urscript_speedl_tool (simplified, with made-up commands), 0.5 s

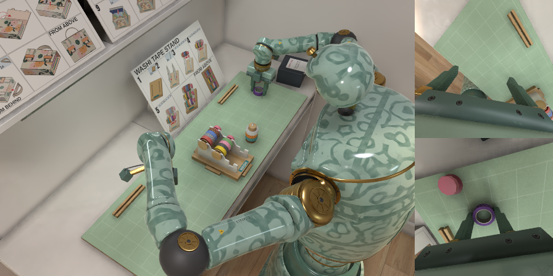R 225 1023 1239, 0 100 0, 84 0 -54, 45. L -119 871 586, 0 100 -1, -4 1 100, 110. Base. Camera 1048, 0 73 68, 100 0 0

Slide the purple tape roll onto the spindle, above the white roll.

right: speedl(in_tool([-0.008, 0.003, -0.030, -0.01, -0.01, -0.04]), a=5)
right: rq_move(177)
left: speedl(in_tool([0.000, 0.000, 0.000, 0.00, 0.00, 0.00]), a=5)
left: rq_move(0)
set_base([0.000, 0.000, 0.000])
